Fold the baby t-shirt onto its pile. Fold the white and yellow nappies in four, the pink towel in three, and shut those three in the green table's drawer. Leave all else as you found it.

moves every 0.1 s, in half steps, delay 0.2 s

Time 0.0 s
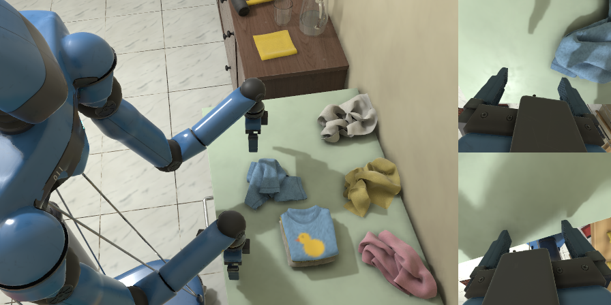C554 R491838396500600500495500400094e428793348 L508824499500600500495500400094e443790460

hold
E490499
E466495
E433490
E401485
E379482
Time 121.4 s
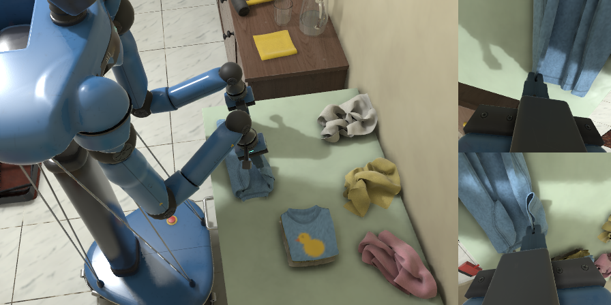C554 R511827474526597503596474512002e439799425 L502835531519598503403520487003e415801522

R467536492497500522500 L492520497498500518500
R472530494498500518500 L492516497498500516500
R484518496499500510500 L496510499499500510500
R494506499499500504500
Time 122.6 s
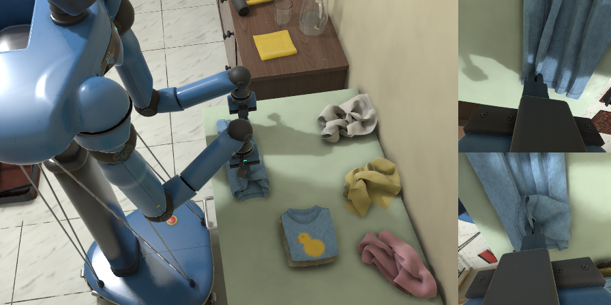C554 R500837471504600500599496513002e437800423 L499842530502600500401502487003e421800523

R492502497499500504504 L498502500500500502504
R490500499500500502509 L496500499500500500510
R490498499 L494498499
R492498499500500500519 L494496499500500500511
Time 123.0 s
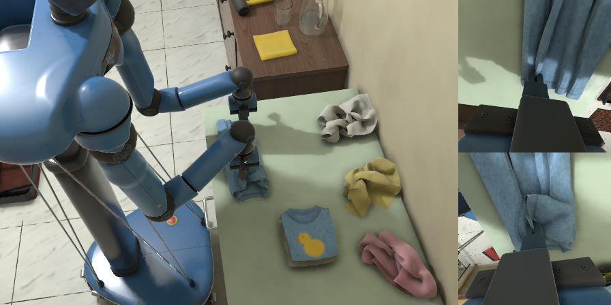C554 R498838471500600500599500513002e437800423 L499842530500600500401500487013e421800523

R494498499 L492496499
R494498499500500500527 L490496499500500500509
R492498499 L490496499
R492498499500500500507 L488494498500500500505
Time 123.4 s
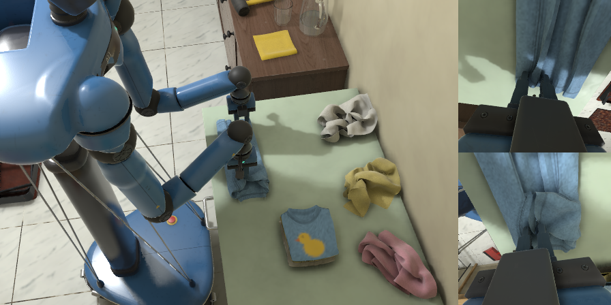C554 R497838470500600500599500513029e437800423 L497841530500600500401500487033e420800522

R492496499 L488494498
R492496499500500500503 L490496499
R490498499 L490496499
R490498499 L490496499
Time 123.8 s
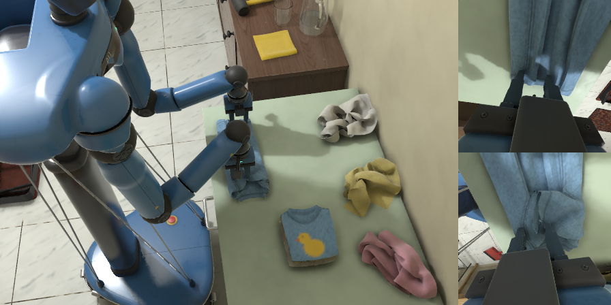C554 R495837470500600500599500513039e436800422 L495841530500600500401500487038e418800522

R490494499 L490494499
R493492495 L490492499500500500503
R502486486501506494500 L492486499500500498503
R509478475501512490500 L494478501501500494503
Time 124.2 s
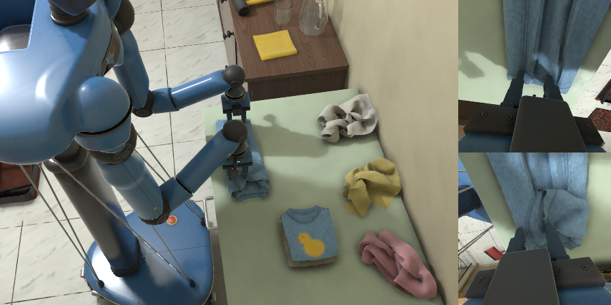C554 R493836470500600500599500513039e434800421 L493839530500600500401500487038e416801522

R515468462502518484500 L495468505502500488503
R520462452505524478500 L495462507502500486503
R521462450507528479500 L497462506502500486500
R518468458506526483500 L497468506502500488500
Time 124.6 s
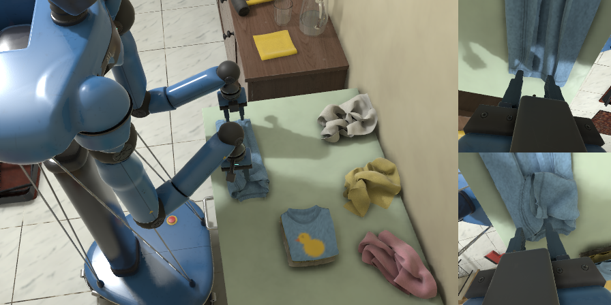C554 R496830462512599501599488499039e430800417 L492833531508600501401508487041e412801522

R511480477504516488500 L498482504
R505494493 L500496502500500498500
R502500500
hold
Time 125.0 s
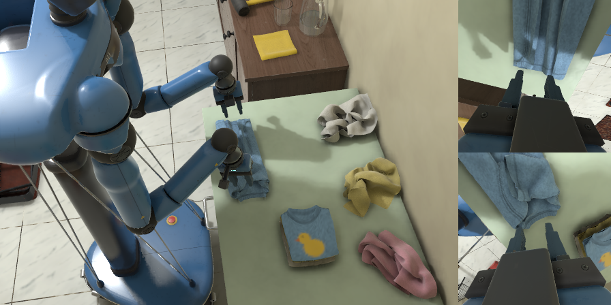C554 R499825456521598503597480486039e426801414 L491828531513599502402513487041e410800521

R500500500500502500503 L500500500500498500500
R501500492502508500500 L500500500498486500500
R502498484504516502500 L500500500498472502500
R502498482504522502500 L500502500496468501500
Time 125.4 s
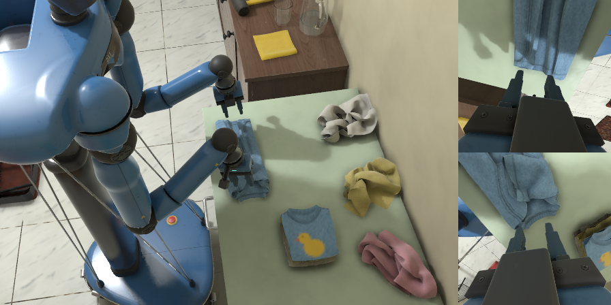C554 R499825455521598503597480484042e426801414 L491829532513599502402514482041e410800521

R504496482504522501500 L500502500496466501500
R505496480504520501500 L498502502496466501500
R503496480504520501503 L498502502496466501500
R503498478504520501500 L498502502496466501500
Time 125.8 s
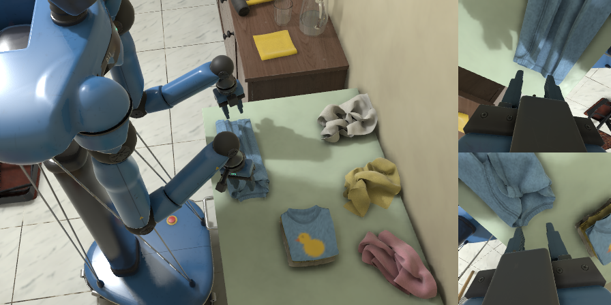C554 R500825452520598503594482470042e425801414 L491829532512599502409512461041e411800522

R503498478504520501500 L500502500496466501500
R503498478504522502500 L500502500496466503500
R505496478504522502500 L498502502496466503500
R505496476504520501500 L498502502498468502500
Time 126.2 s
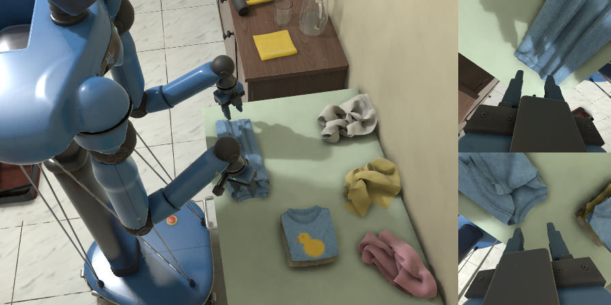C554 R501824447519598503587484453045e424800414 L491830532510600501424508436041e412801522

R503496476502520500503 L498504500498468502500
R503496476502522500500 L498504500496466501500
R505496474504522501504 L498502502496466501500
R506498472504522502500 L500504502498466504500
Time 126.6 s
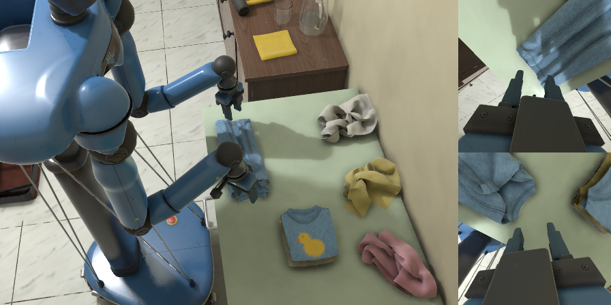C554 R502823441519598502578486439048e423800414 L491831532508600501443505418041e412801522

R504498472504524502500 L500504500498466504500
R504498472504524502500 L500504500498466504500
R504498470504524502500 L498504500498466502500
R506498469504526501500 L498506500498466502500
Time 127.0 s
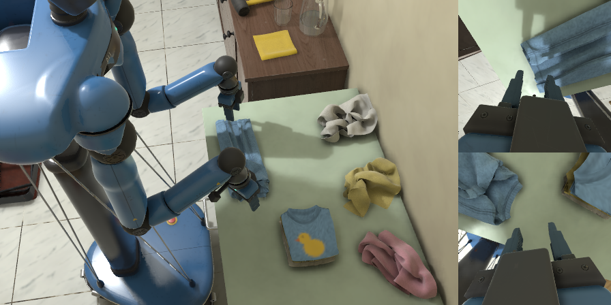C554 R502823436518598502568489427049e423800414 L491831532505600501463503407041e413801522

R506498469504526501500 L498508500498468504500
R505500462504528502500 L498512500499468504500
R506500456505532505500 L498518498499466504500
R506500454505534505500 L498522498499466504500
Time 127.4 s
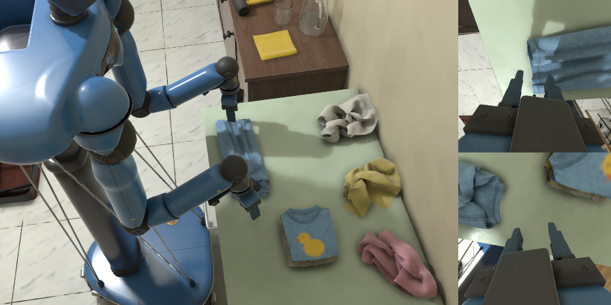C554 R504823428517599502550493414049e423800414 L490833532503600501491501400041e414801522

R505500458503532504500 L500520498499468504500
R503502476501520504500 L500512498500480502500
R501500492
hold
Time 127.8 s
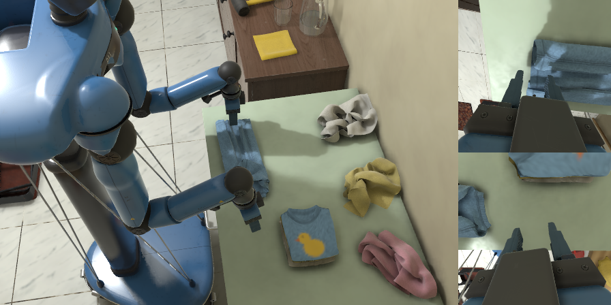C554 R505823420514599502530498405049e425801415 L490837532500600500513500401041e414801522

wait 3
L500500500
hold
R500498502500500498500
hold
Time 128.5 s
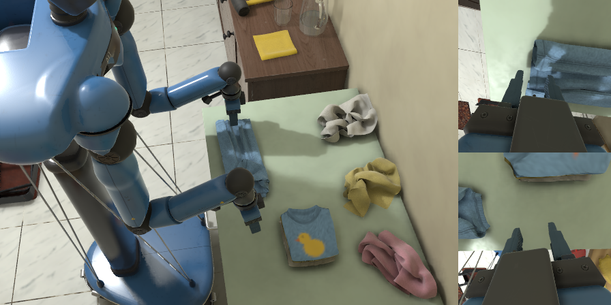C554 R505823419514599502530497405049e425801415 L490838532500600500513500401041e414801522

R498500500
hold
L500510498
L503530494
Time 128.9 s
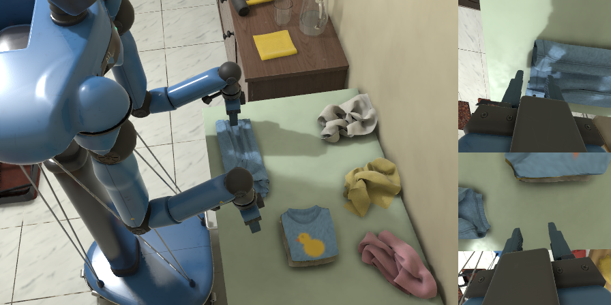C554 R505823420515599502530497405049e425801415 L490838532500600500513500401041e414801522

L505534495
L502520498
L500508500
L500504500
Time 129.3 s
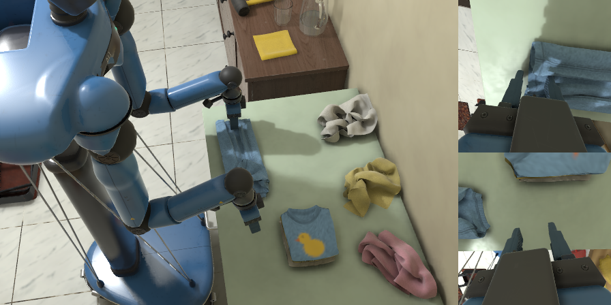C554 R505823420515599502530497405049e425801415 L491843531500600500513500401041e413801522

hold
L500502498
L501502496500500500492
L501504494
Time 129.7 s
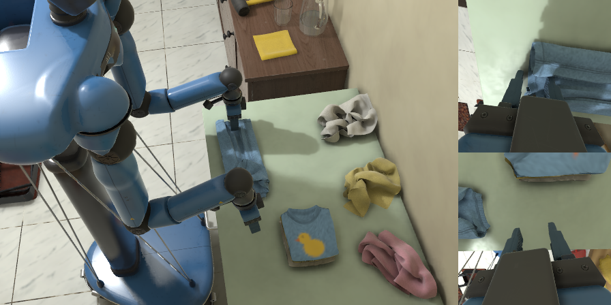C554 R505823420515599502530497405049e425800415 L491843531500600500513500401041e413801522

L501502492500500500483
L501502490
L501502490500500500490
L501502492500500500490
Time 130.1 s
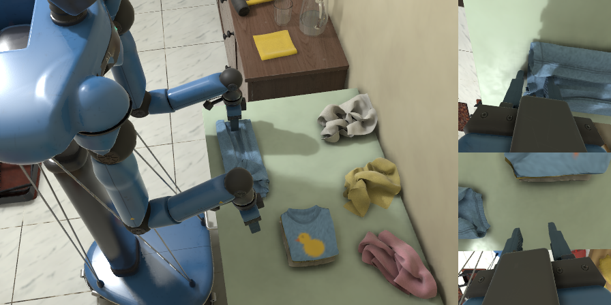C554 R505823420515599502530497405049e425801415 L491843529500600500513500401025e413801522

L501502492500500500490
L501502490500500500493
L501502490500500500494
L501504492
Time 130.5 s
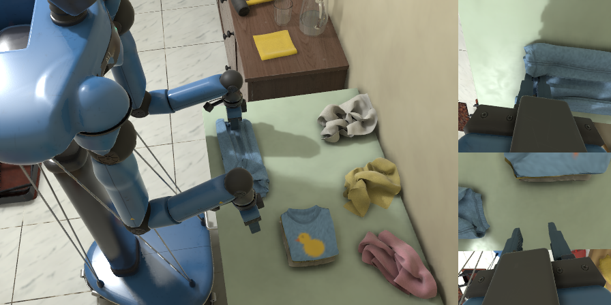C554 R505823420515599502530497405049e425801415 L491843528500600500513500401011e413801522

hold
hold
L500502498500500500490
hold
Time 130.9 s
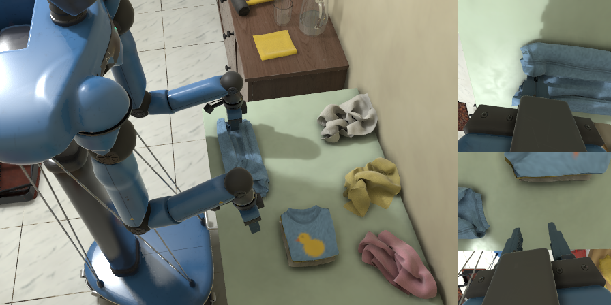C554 R505823420515599502530497405049e425801415 L491843526500600500513500401004e413801522

hold
hold
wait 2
R502500498 L501480496495500495500
R503500494 L503456492491500491500
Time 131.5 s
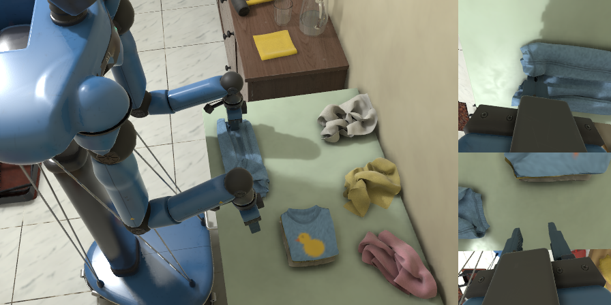C554 R505823420515599502530497405049e425801415 L491843526500600500513500401004e413801522

R501500492 L504446488489500491500
R499498492 L502444484487500490500
R499498494 L505448480485498488500
R501500496 L506452472485498488500
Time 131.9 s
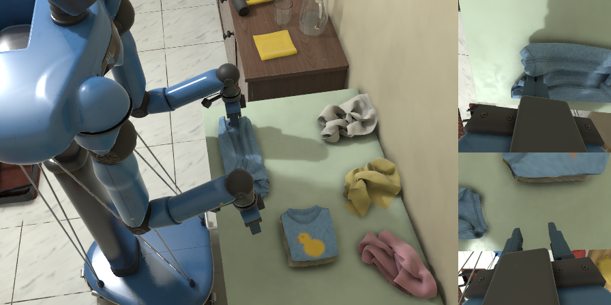C554 R505823418515599502530497405049e425801415 L492834524506600493513493401004e413801522

R501500496 L507456463485498488500
R501500496 L510458453483496488500
R501500496 L510466451487496490500
R501500494 L508474451491496493500
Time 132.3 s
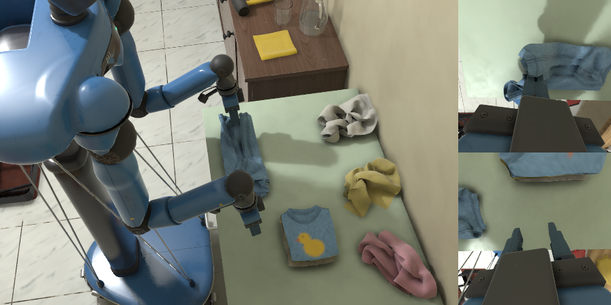C554 R505823417515599502530497405049e425801415 L494823516517597481514479403004e412801522

L506482450493498495500
R501500496 L506488452
R501500496 L508492453496500499500
L510492451
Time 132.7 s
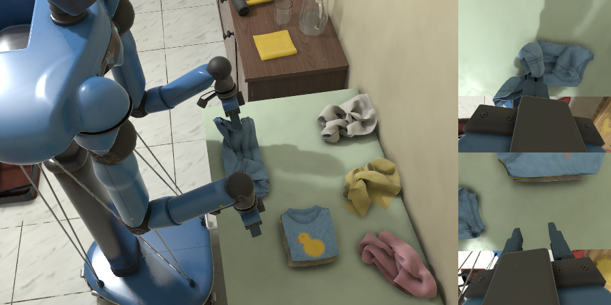C554 R505823416515599502530497405049e425801415 L495818505521595477514474405004e413801522

R500498498 L511494449498498502500
R501498496 L509494449
R501500496 L509496449
R501500496 L511498449
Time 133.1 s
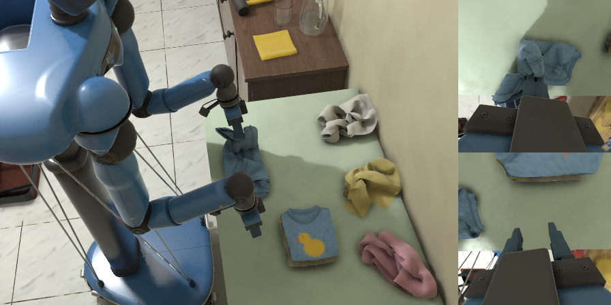C554 R505823416515599502530497405049e425801415 L497817495520595476516473405004e416801521

R501500496 L511504447500498502500
R501500496 L509510445501498504500
R501500496 L509518445505500507500
R501500496 L511524447509502509500
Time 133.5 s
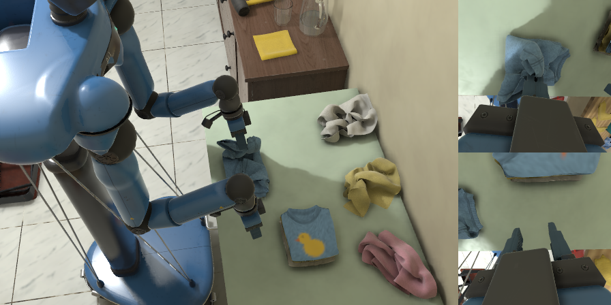C554 R505823415515599502530497405049e425801415 L499818484519595477517474405004e421800520

R501500496 L510528451511502509500
R501500494 L508530453511500511500
R501498494 L508538457514500514500
R501498494 L507544461518500514500
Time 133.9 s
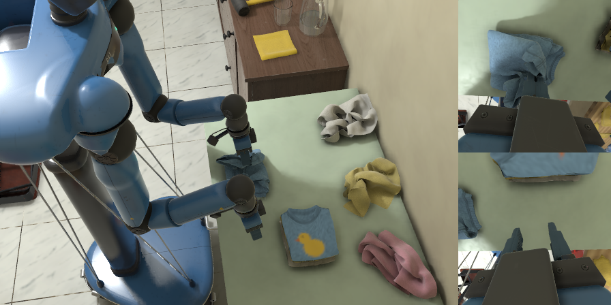C554 R506823414515599502530497405049e426801415 L501823472512598484518482403004e428799515

R501500494 L506544467519498512500
R501500494 L506538472517498512500
R501500496 L502522484
hold
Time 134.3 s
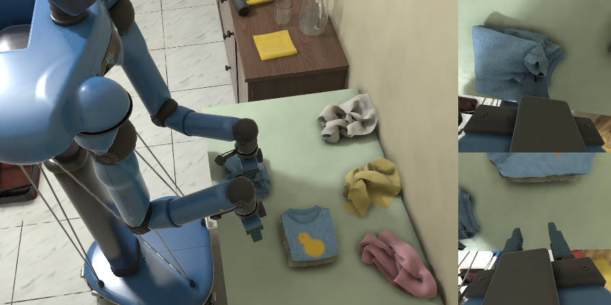C554 R506823413515599502530497405049e426801415 L503833464502600498520497402004e436796508

L500500500500500500500
hold
hold
R503498492 L503506492
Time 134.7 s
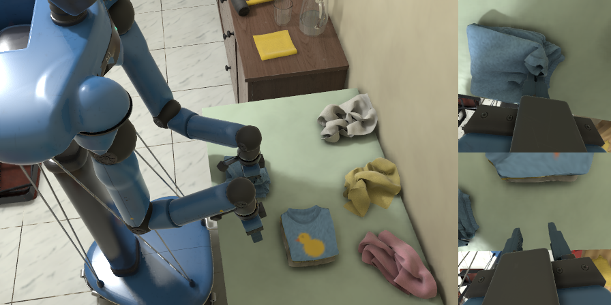C554 R506823412515599502530497405049e426801415 L503835463499600500520500402004e439795505

R508496485500500498500 L504510486500500500510
R508496487 L504506486500500500504
R505498493500500498500 L504502488500500500510
R502500496 L501500490
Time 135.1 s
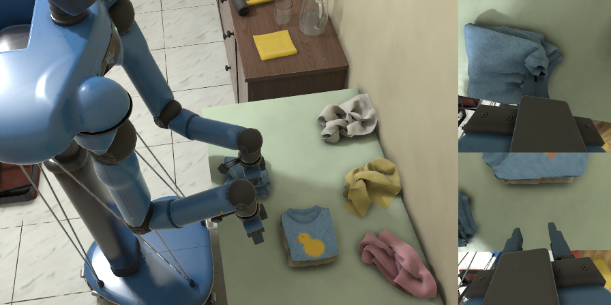C554 R507822410515599502530497405049e427801415 L504836461499600500520500402004e439795504

R500500498 L499500492500500500520
R500500498 L501498492
R501500496500500498500 L501498492500500500517
L501500492
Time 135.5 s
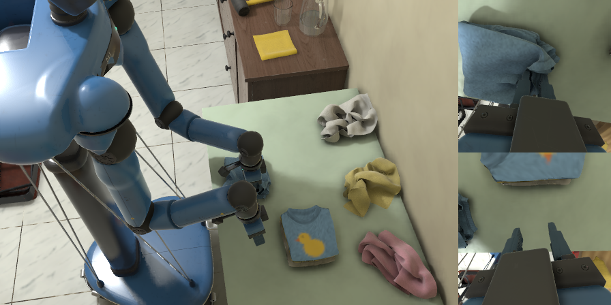C554 R507822409516599502530497405049e427801415 L504836458499600500520500402026e441794503

R500500498 L501500492500500500505
R502498498 L501500492
R502498496 L501500490
R502500496 L502500484
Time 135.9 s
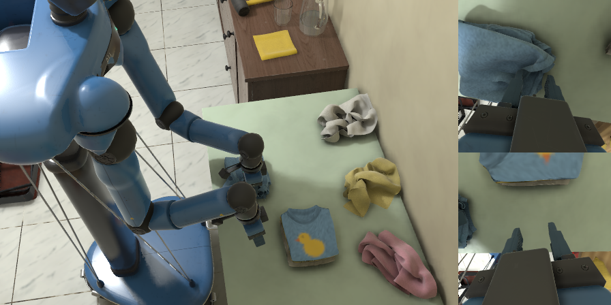C554 R508822409517599502530497405049e427801415 L504836457499600500520500402042e441794502

R502500496500500498500 L503500478500500500504
R503500494 L503502474
R503500492500500498500 L504502472
R505500493 L501502476
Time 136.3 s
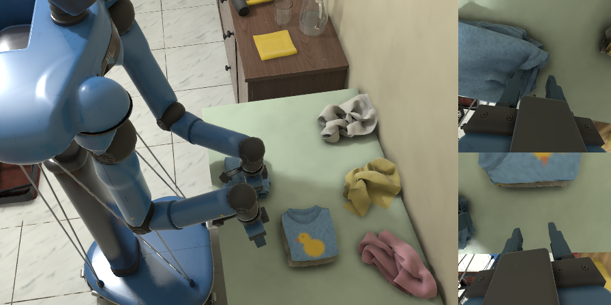C554 R508822408518598502530497405049e427801415 L505836453499600500520501402046e442793500

R505500495500500498500 L502498484498500498500
R503498494 L508480499493500491500
R503498492500500498500 L515460512488498484500
R505498493 L519448523484498480500
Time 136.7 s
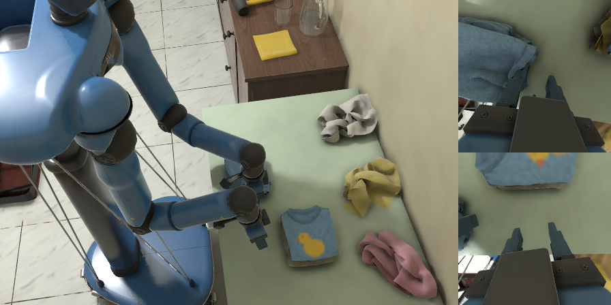C554 R509822406519598502530497405049e427801415 L506836448501600499520499402046e444792498

R505500493500500498500 L520448531484498480500
L517462542490500483500
L511478556496500487500
L505486571499500490500
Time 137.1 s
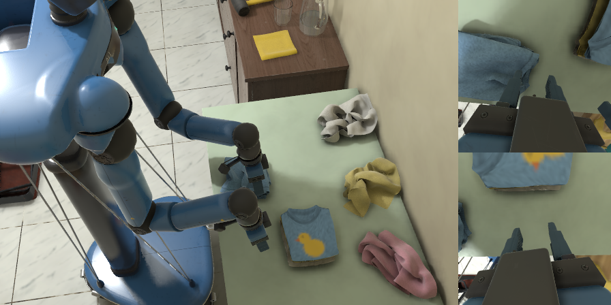C554 R510822405520598503530497405049e428801415 L510825454515598488520486403046e440795503

L501488585501500490500
L500490597501500490500
L499490605501502492500
L496492606501502492500
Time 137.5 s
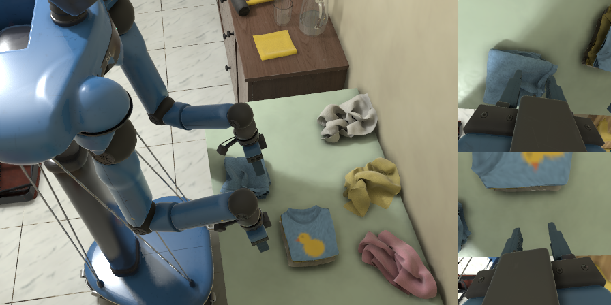C554 R510822405520598503530497405049e428801415 L511822474524596487518483403046e431798513

L496492606501502492500
L497494602503502492500
L496494596503502494500
L497494584503502494500
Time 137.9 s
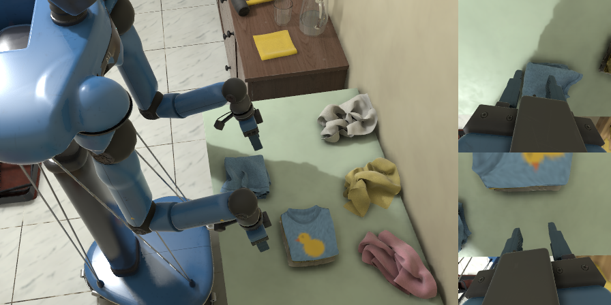C554 R510822405520598503530496405049e428801415 L510820497530595487515482403046e423800520

L499496568503502494500
L499498538
hold
hold
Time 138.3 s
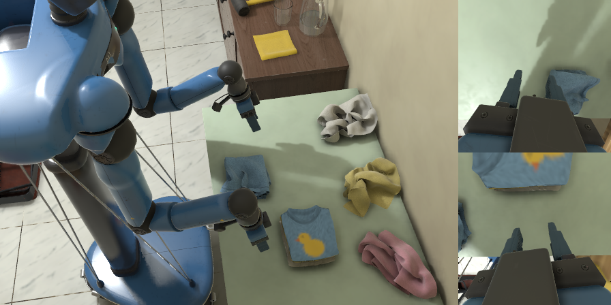C554 R510822405520598503530496405049e428801415 L510819511533594487513482402046e420800521

hold
hold
hold
hold
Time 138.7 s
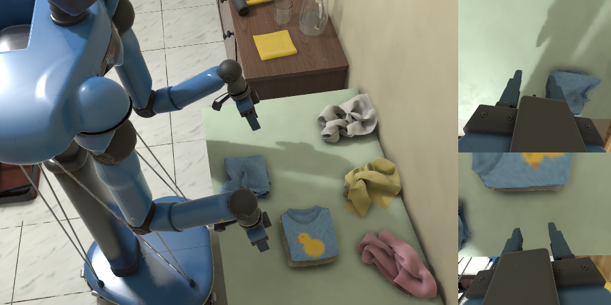C554 R510822405520598503530496405049e428801415 L510819511533594488513483402046e419800522

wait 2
R488500515497488496500
R478502527495476491500
R471502535495472489500
R471500537493472489497
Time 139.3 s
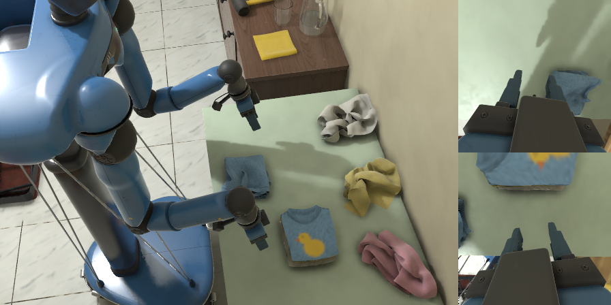C554 R508823408523597503538493408049e423800415 L510819511533594488513483402046e419800522

R469500536493472489500
R469502536493472489500
R469502538493472489496
R468502542493472489497
